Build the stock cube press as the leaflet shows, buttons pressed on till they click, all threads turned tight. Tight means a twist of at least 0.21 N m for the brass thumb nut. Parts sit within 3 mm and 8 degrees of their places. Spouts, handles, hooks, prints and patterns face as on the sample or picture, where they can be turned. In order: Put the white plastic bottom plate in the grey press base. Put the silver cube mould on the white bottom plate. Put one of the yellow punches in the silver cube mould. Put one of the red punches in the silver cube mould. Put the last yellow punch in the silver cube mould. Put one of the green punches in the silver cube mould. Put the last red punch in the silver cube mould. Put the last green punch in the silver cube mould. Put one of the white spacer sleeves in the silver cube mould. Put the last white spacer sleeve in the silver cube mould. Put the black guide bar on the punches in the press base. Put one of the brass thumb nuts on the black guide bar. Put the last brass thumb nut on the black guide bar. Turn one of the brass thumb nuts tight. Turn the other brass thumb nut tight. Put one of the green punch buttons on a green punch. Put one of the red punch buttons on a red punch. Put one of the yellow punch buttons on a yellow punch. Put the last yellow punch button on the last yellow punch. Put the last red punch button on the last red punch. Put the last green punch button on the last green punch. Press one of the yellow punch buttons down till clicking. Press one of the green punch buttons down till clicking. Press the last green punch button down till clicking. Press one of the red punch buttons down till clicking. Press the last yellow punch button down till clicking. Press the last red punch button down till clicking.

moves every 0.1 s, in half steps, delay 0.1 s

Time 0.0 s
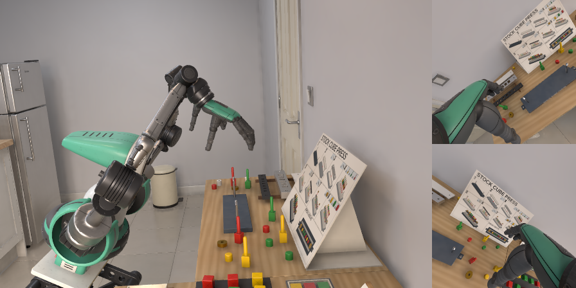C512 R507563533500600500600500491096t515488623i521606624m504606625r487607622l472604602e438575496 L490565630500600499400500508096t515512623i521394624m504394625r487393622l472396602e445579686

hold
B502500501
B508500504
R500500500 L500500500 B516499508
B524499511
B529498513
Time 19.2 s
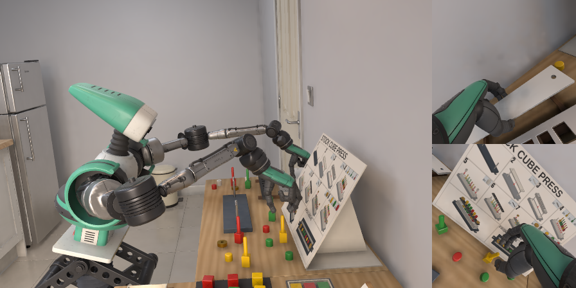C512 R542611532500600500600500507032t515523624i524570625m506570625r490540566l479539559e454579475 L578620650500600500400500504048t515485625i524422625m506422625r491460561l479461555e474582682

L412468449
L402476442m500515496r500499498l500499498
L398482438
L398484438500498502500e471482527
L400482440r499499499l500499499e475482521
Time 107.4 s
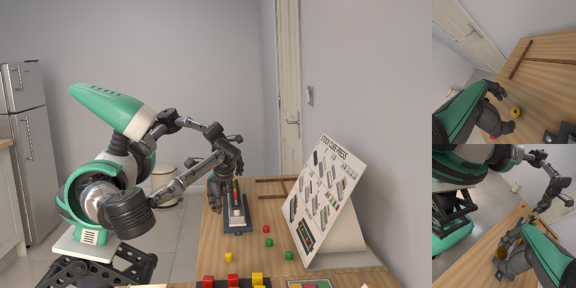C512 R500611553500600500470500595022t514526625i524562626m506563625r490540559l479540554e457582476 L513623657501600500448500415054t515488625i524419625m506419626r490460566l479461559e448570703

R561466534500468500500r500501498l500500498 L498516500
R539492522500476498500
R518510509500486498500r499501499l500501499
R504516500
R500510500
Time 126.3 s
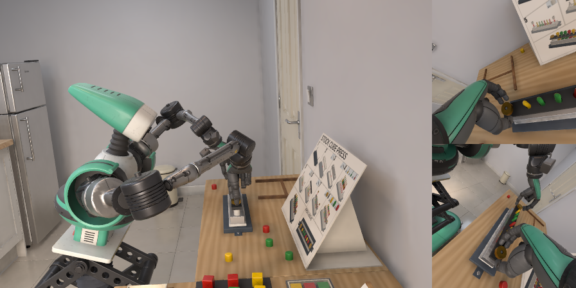C512 R511611559500600499474501597033t515523625i524570626m506571625r490540566l478539559e461577481 L511611624501600499413500450033t515477624i524429626m506429625r490459566l479461559e455558691

R500500502500386500500 L498498500502388502500e546450404
R500502502500386500500e563496584 L498500500502388502500
R500504500498388500500e553490584 L498504500502394502500e533472413
R500502502498398500500 L500504500502402502500e523476427
R498504502498408500500e523462569 L498502500500412502500e512476434
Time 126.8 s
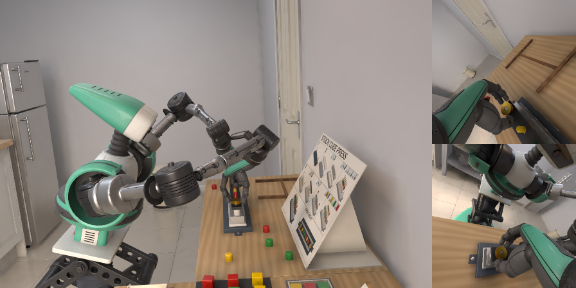C512 R511612559500600501406500534033t515523625i524570626m506571625r490540566l478539559e475577500 L511611624501600500488500401033t515477624i524429626m506429625r490459566l479461559e464549670

R498502500498436500500e506448548 L498500498500438502500
L498498500500472500500
R500500500498494500500 L498500500500494500500
R500500500
Rt500502500i500498500m500499500 Li500503500m500501500
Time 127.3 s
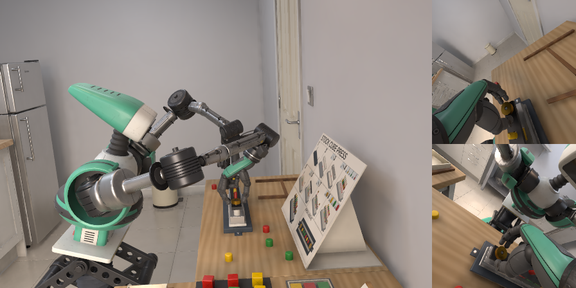C512 R511612560500600500400500506033t515523625i524570626m506571625r490540566l478539559e476570507 L511612624501600500516500401033t515477624i524429626m506429625r490459566l479461559e466547664

R500500500500502500500t500506500i500494500m500495500 L500500500500502500500t500496500i500507500m500505500
R500500500500504500500 L498500500500506500500m500505500
R500500500500506500500t500505500i500494500m500495500 L498500500500508500500t500496500i500507499m500505500e494494500
R498500500500508500500t500500499i499494500m500495500 L500500500500508500500t500499500i499502499m500505500
R498500500500512500500t500505499i499497499m500498499 L500500500500510500500t500501500m500505500
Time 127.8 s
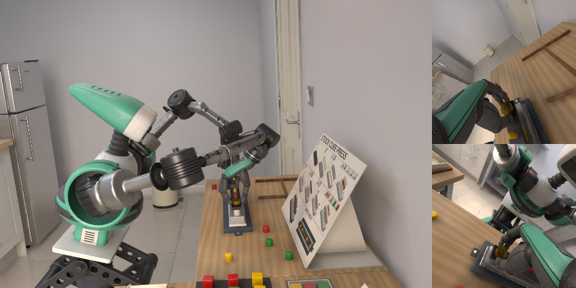C512 R511612560500600500400500510023t515526625i524564626m506566626r490540566l478539559e476571506 L511612624500600500512500401024t515475624i524435626m506435626r490459566l479461559e465547664

R500500500500518500500t501512497i499495498m500496498r500500498l501500498 L500500498500516500500t500496499i499504499m500502499
R500500500500544500500t502519495i499493497m500494497r500500497e487496469 L500500498500544500500t501490498i499507499m500503498r500500498l500500498
R500500500500580500500t502519494m500493497r500500497l501500497 L500500500500580500500t501485496i499509498m500505497r500500497l501500497
R498500500500606498500t502518495i498492498m500492497r500500497e453492424 L498498500498602500500t501485496m500507497
R498500500500614498500r500500497l500500498 L498498500498610500500t501484496i499509497r500500497l501499497
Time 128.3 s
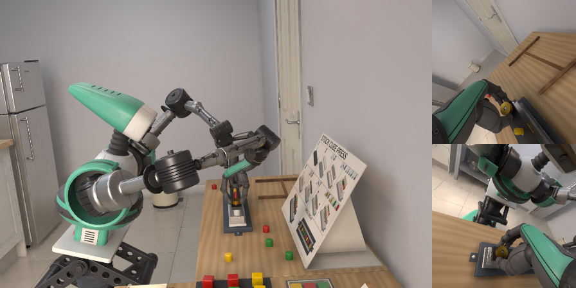C512 R511613559500600499418501557021t515529624i524564625m506566625r490540562l479539556e471570496 L511612624500600500463500407022t515473624i524436626m506436625r490460563l479461557e461547673

R500498500500614500500r500500497l500500498e435494417 L498498500500610500500i499510497m500507497r500500497e468546597
R500498500502614500500i499491497r500500497l500501498 L498498500500610500500l500500498e470566603
R500500500502614498500 L498498500500610500500r500500497l500500498
R500500500500612498500r500501497l500501498e424484443 L498498500498610500500
R500500498500612500500 L498498500498608500500r500499497l500499498
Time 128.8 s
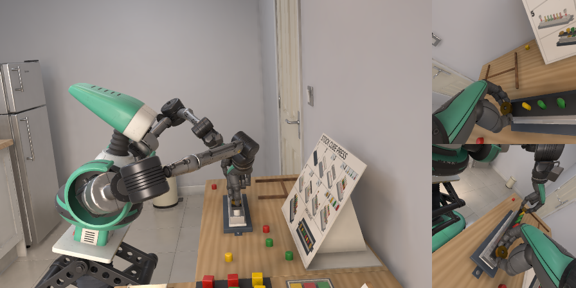C512 R511612560500600499503501600021t515529624i525564625m507566625r490540558l479540553e453568478 L511612624500600501403500478021t515472624i525436626m506435625r490460559l479460553e451561697

R500500498500610500500e435466474 L498498500498606500500
R500500498502606498500r499501499l500501499 L498498500498602500500
R500500498500600498500e470476495 L498498500498596500500t500485496m499508497r500499499l500499499
R500500498500596500500e498494502 L500498500498594500500
R500500498500600500500r500502499l500500499e522502511 L500498500498596500500
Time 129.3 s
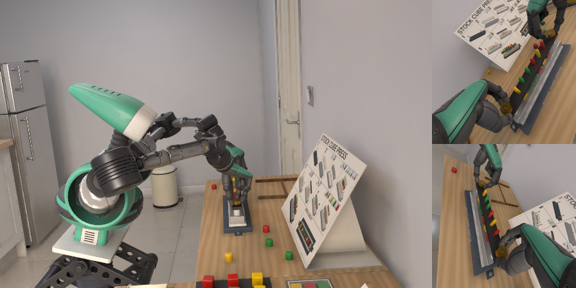C512 R510612560500600500580500560021t515529624i525564625m507566625r490542557l478542552e443562475 L511612625501600501421500561021t515472624i525436626m506435625r490458557l478459552e443575707

R500500500500604500500e543502526 L500498500498598502500r499499499
R502500500500608498500 L500498500498604502500
R502498498500612498500 L500498500500608502500e549502474
R500498498498614500500 L500498500498610502500
R500498498498614500500 L500498500498610502500
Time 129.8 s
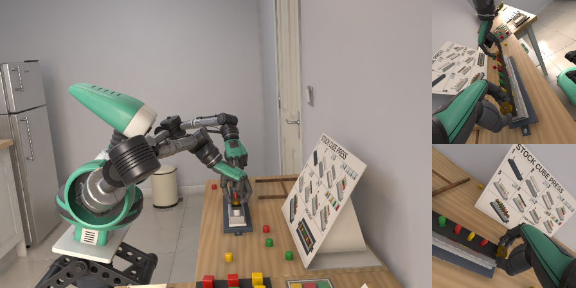C512 R511612560500600501595500470021t516529624i525564625m507566625r490543556l478541551e454554488 L511612625501600501499499600021t515472624i525437626m506435625r489457556l478458551e452577703

R500498498500614500500 L500498500500610502500e576496439
R500498498500614500500e540468600 L500498498500610500500
R500498498500614500500 L500498498500610500500
R500498498498614500500e533490585 L500498498500610500500e561490422
R500498498500606500500e519486577 L500498498502602500500
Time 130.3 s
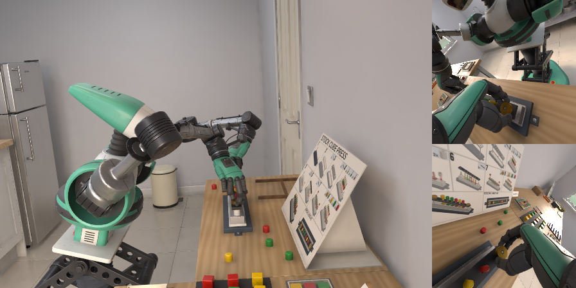C512 R511612560501600500527500404021t515528624i525563625m507565625r490543556l478541551e465548511 L511613625501600499582500558021t515472624i525437626m506435625r489457556l478458551e470576686

R498498498500598500500e511488566 L498496498502594500500e536478435
R498498498500574500500 L498498498500570500500e520472453
R498498498500538502500 L500496498500538500500
R498498498 L498496498
hold
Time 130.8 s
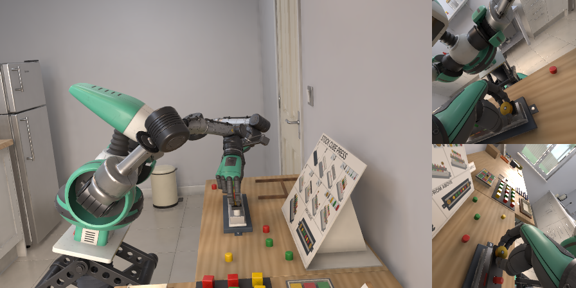C512 R511613560500600499476499403021t515528624i525563625m507565625r490543556l478541551e467547521 L511612625500600499599500511021t515473624i525437626m506436625r489457556l478458551e475572676

hold
R498498498502496500500t502509498i499496499m499496499 L498496498502496498500t500492498i499504499m500504499
R498498498502492500500t500499500i500500501m500499500 L498496498500492500500t500501500i500501500m500501500
R498498498502486500500i500501500m500501500 L498496498500486500500i500499500m500499500
R498496500502474500500t500499500i500502500m500502500 L500496500500474500500t500501500i500498500m500498500e491494516
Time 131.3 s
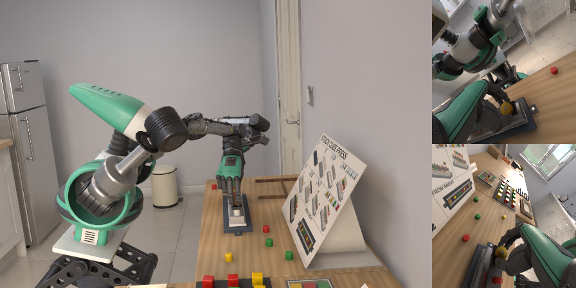C512 R511612560500600500481500402024t515526625i525564626m506566625r490543556l478541551e466547520 L511612624500600500599500516024t515475624i525436626m506435626r489457556l478458551e474572677

R498496500500442500500t500499500m500503500 L500496500500442500500t500501500i500498500m500497500
R498496500500408500500t499498500i500503500m500503500e472486453 L498496500500410500500t500502500i500497500m500497500e462496559
R498496500500390500500t499497500i500505500m500503500r500498503l500499503 L498496502500394500500t500503500i499494499m500496499r500501502l501502502
R498494500500386500500t499498499r500499503 L498494502500390500500t500502500m500497500r500502506l500501503e437496574
R498494500500386500500i499503500r500498506l501498506e472528401 L498494500500390500500i499497500l500502506
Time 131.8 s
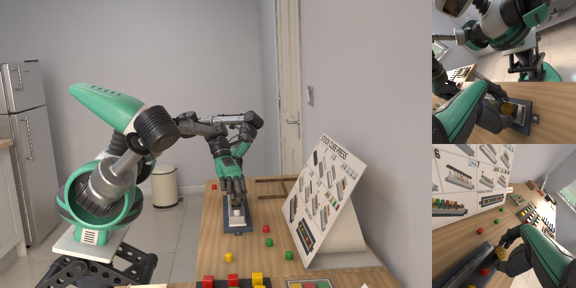C512 R511612560500600500553500415032t515523625i525570626m506570625r490542558l478541553e460545507 L511611625500600500563499578032t515477624i524429625m506430625r490459559l478460553e464571690

R500496500500386500500 L498496498500388500500
R500498500502388500500t500501500l500500503e474574387 L500498500500388498500m501500500r500500502l500500503
R498500498502388500500t500501500r500500502l500500502 L500500500500390498500r500500502l501500502
R498502498500388500500r500500502 L500500500500390498500
R500500498500388500500r500500502l501500502e455564426 L498498500498390498500r500500502e441490528
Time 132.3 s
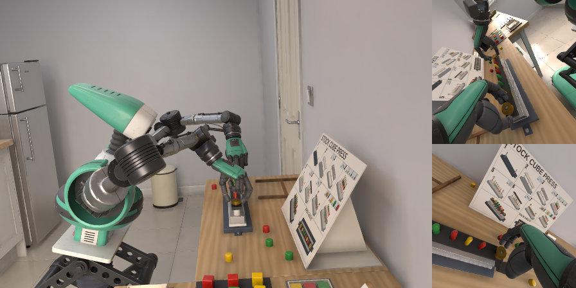C512 R511611560500600500600500499033t515523624i524571626m506570625r490541564l478539558e452561481 L511611625500600501471499596033t515477624i524429626m507429626r490459564l478461559e446571705

R500500500500390502500r500500502 L496498500498394498500r500500502l501500501
R500498498502394502500 L498498500500398500500e482496507
R502500498502396502500 L500500498500398500500e510504496
R504502498502394502500 L502502500500394500500
R502500500502390502500 L502498500500392500500e539466465
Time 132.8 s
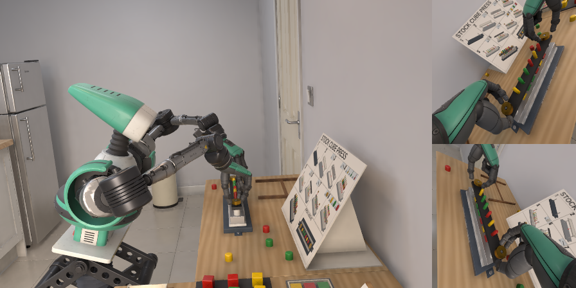C512 R511611559500600498560501580033t515523624i524571626m506570625r490541565l479539559e448573472 L511611625500600500406500535033t515477624i524429626m507429626r490459566l479461560e443569706

R500500500502388502500r500499501 L500498500502390500500
R500498500502386502500e559514536 L500498498502390500500
R500500502502386502500 L500500500502390500500
R500500502502386502500e572504565 L500500500502388500500
R500500502500386502500 L500500500502388502500e554450404
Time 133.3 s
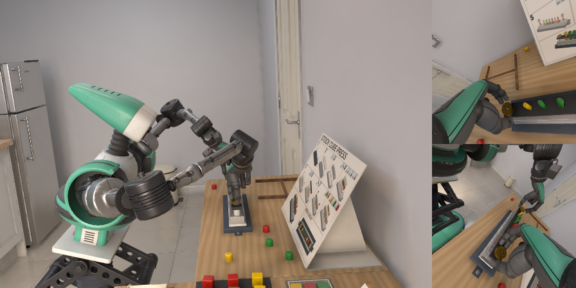C512 R511611559500600500466500594033t515523624i524571626m506570625r490540566l479539559e463578482 L511611624501600499417500444033t515477624i524429626m507429626r490459566l479461560e456556689

R500500500500386500500 L500500500502388502500
R500504500500386500500e559494586 L498502500502390502500e543476414
R500504502498392500500 L498504500502396502500e529472419
R500502502498402500500e533478575 L498504500502406502500e519476431
R498502502498418500500e516452563 L498502500500420500500e512484446
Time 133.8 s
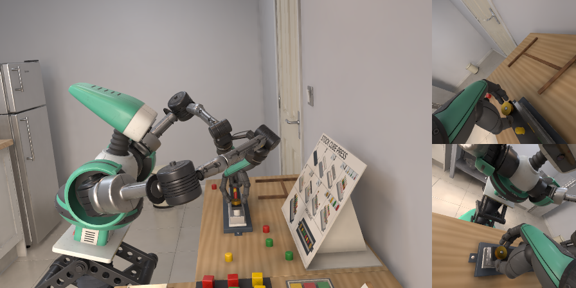C512 R511612560500600501404500527033t515523624i524571626m506570625r490540566l479539559e476576502 L511611624500600500495500400033t515477624i524429626m507429626r490459566l479461560e465549668

R500500500498450500500e502450540 L498500500500452500500
R500498498 L500498500500482500500
hold
hold
R500502500498504500500t500503500i500496500m500497500 L500500500500504500500t500496500i500504500m500504500
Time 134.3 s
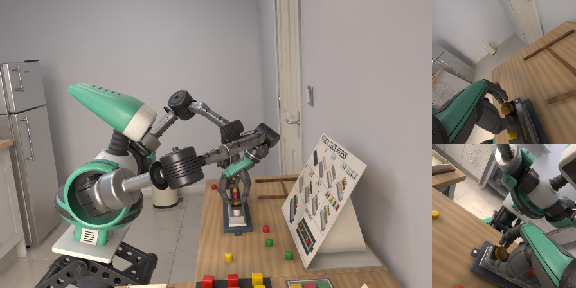C512 R511612559500600500400500506033t515523624i524571626m506570625r490540566l479539559e476570507 L511612624500600500516500401033t515477624i524429626m507429626r490459566l479461560e466548665

R500502502498506500500t500504500i500494500m500495500 L498502500500506500500t500495500i500506500m500506500
R498502502500506500500t500504500m500495500 L498500500500508500500t500495500i500506500
R498500500500508500500t500504500i500494500m500495500 L498500500500510500500t500498500i500506500m500506500
R500498498500512500500t500499500i500494500m500499500 L500500500500514500500t500501500m500501500
R500498500500524500500t500501500i500499500m500499500 L500500500500522500500t500493498i499504498m500503498
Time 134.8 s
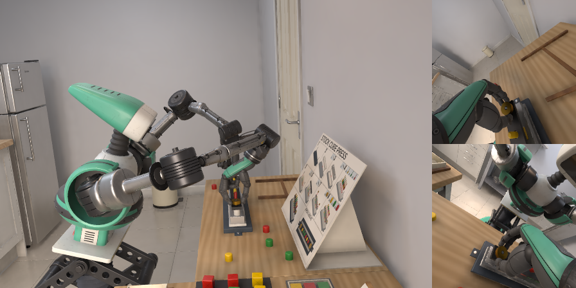C512 R511612559500600499401500512024t515526624i524564626m506566626r490540566l479539559e476570506 L511612624500600500508500400025t515475625i524435626m507435626r490459566l479461560e465548666

R500500500500556498500t501507498i499497498m500496498r500500499l500500499e481498461 L500500500500554500500t501486496i499506497m499505497r500500497l500500497e481494525
R500500500500590498500t501514497i499493497m500493497r500500497l500500497 L500500500500586500500t501481495i499508498m499508497
R500498498500610498500t502515496i499492497m499492497e451494420 L498498500498606500500i499508498r500500497l501500497e461502569
R500498500500614500500t502515496i499491498m499491497r500500497l501500497 L498498500498610500500r500500497l501499498
R500498500502614500500r500500497l501501498e431490417 L500498500500610500500l501499498e464544597
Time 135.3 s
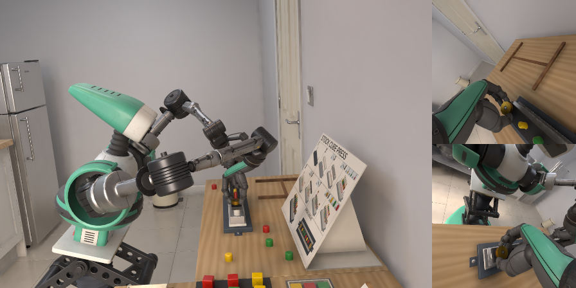C512 R511613559500600498435501576021t515528624i524563625m506566625r490540563l479540556e467569491 L511612624500600499441499419022t516472624i524435626m506436625r490460562l479460556e458548679

R500498498502614498500r500500497l501501498 L500498500500610500500r500500497l500500498e470578605
R500498498500614498500r500500497l500500498 L500498500500610500500t500484495i499509497l500500498
R500498498500614498500e422482445 L500498500498608500500r500499497l500500498
R500498498500612498500i498492497r500501497l500500498 L500498500500606498500
R500498498500610498500 L498498500498606498500r500499498l500499498
